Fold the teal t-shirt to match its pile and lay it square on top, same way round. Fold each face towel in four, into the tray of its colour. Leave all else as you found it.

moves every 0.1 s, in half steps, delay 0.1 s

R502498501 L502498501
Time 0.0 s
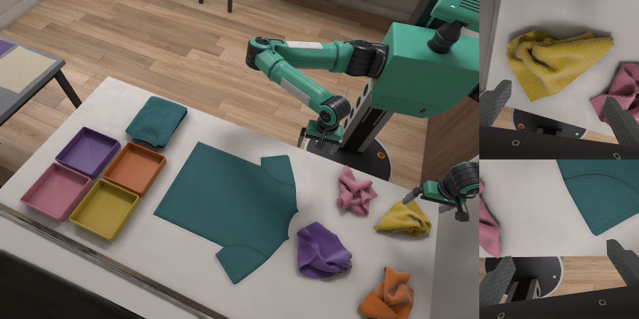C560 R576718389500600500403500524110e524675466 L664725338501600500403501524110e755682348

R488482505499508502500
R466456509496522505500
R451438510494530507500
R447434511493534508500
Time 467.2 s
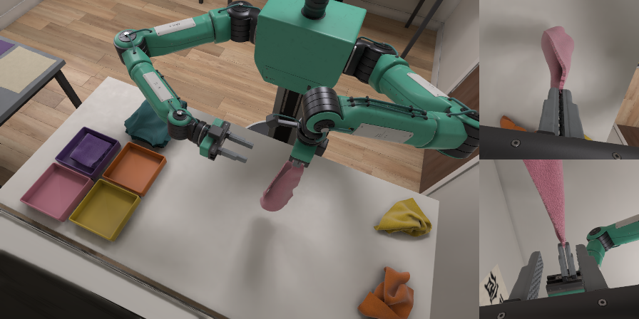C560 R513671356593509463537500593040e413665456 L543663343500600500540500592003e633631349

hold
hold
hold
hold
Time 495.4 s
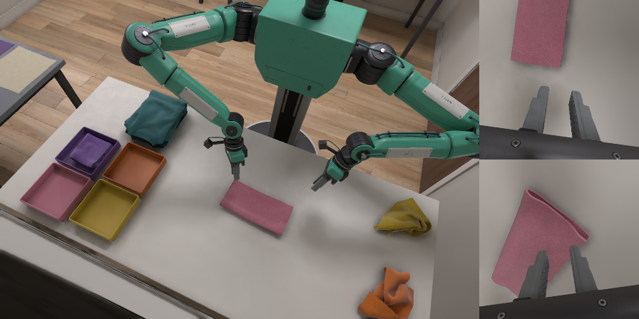C560 R505741372509592461470539587029e431641431 L575729357457587477544543579028e691671373

R497490489516470509500 L515480506510502488500
R497488489516468509500 L515480506509502490500
R497488489514468508504 L517482507509500490503
R497490491514470508500 L514480508509500490500
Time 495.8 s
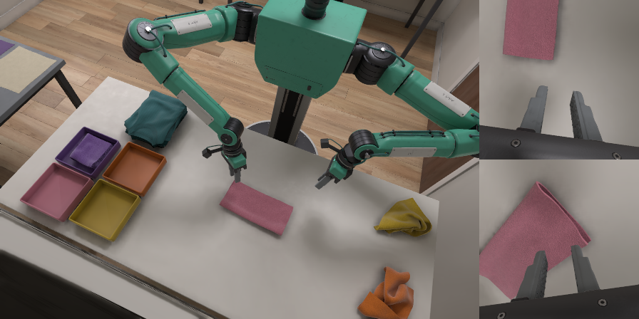C560 R504739369510596476446526580033e434636429 L579725358464592484548532582031e690669373

R497488489514470508500 L514480508509502490500
R495488488514468508500 L514480508510502488500
R497488489516468509503 L515480506508502488503
R497488491516468509500 L515480506507502490500
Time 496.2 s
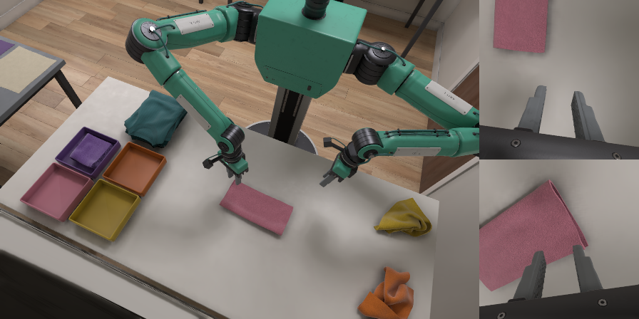C560 R503737366508599488428514568036e438636426 L582721359472595491551523583034e690667372

R495490490514472508500e518500482 L515482506509500490500
R497492495509482505500 L508488507506500493500
hold
hold
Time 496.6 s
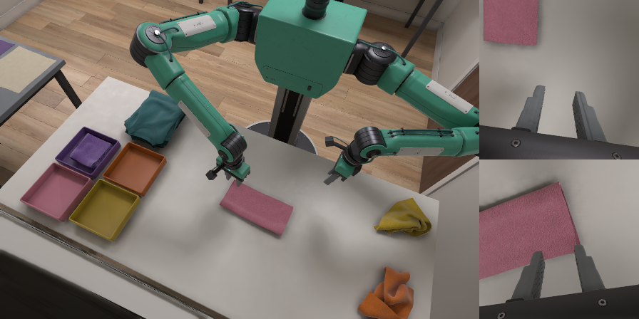C560 R503736364506600496419507558036e440636423 L584719360476597495552517584034e689666371

hold
hold
hold
R497500503 L497498503
R495500503
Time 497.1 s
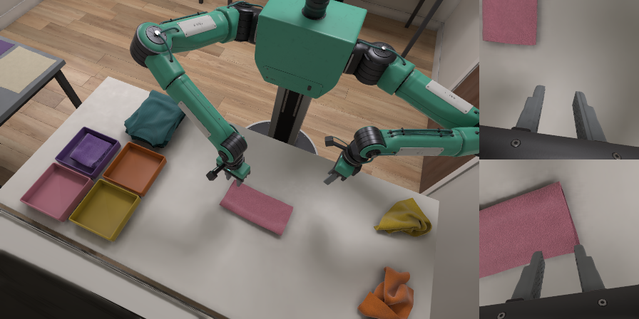C560 R503736364505600496419507558036e440636423 L584719360476597495552517584034e689666371

hold
hold
hold
R496516499497494497500
R493534494495488494503
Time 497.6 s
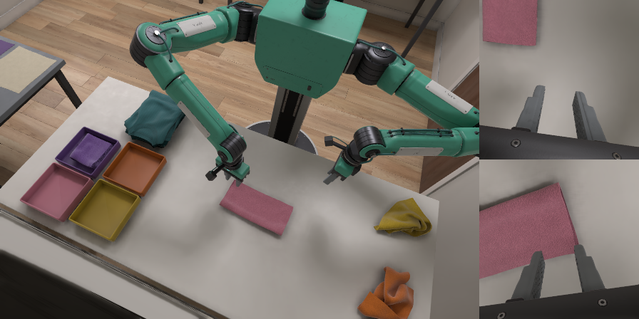C560 R502736364506600496419507558036e439637423 L583718360476597495552517584034e689666371

R490542493496486493500
R490542493496486493500
R492542493494486492500
R493540494493488494500
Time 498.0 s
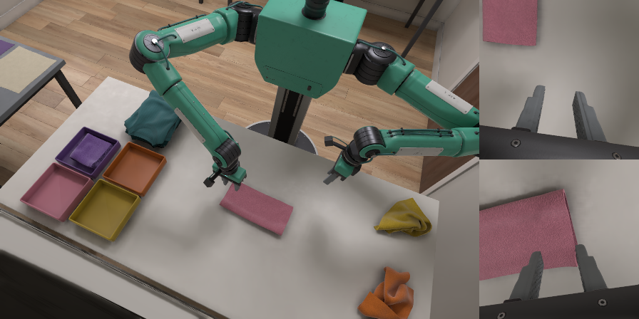C560 R501746362512599494413514548039e437646424 L583719360476597495552517584034e689666371

R495534496497492497500
R498530499
R499528502e507518490
R499524502e507512492
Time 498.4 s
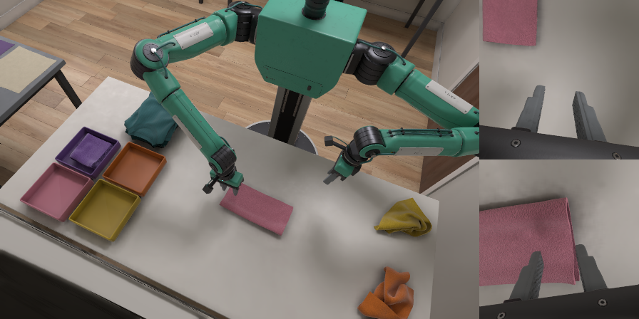C560 R500753361514599493412516545039e436651423 L583718360476597495552517584034e689666371

R499514504
hold
hold
R499498502
hold
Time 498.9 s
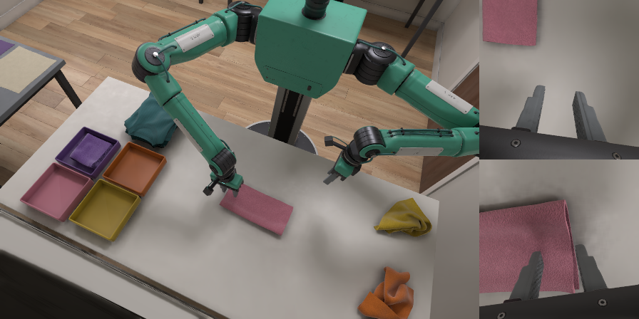C560 R500755361514599493412516545039e437652422 L583719360476597495552517584034e689666371

R499502502
R499508502
R499512502
R499512502
R499512502
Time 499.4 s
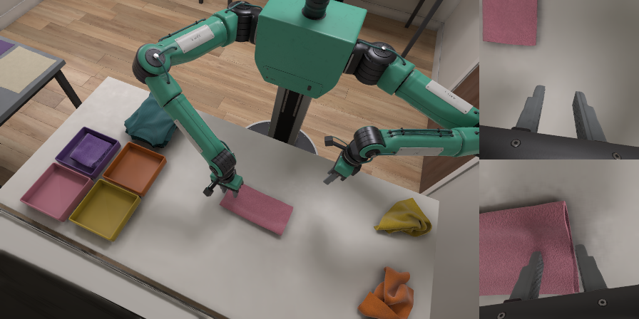C560 R500758361514599493412516545039e437653421 L583719360476597495552517584034e689666371

R499514502
R499510504
R499504504
hold
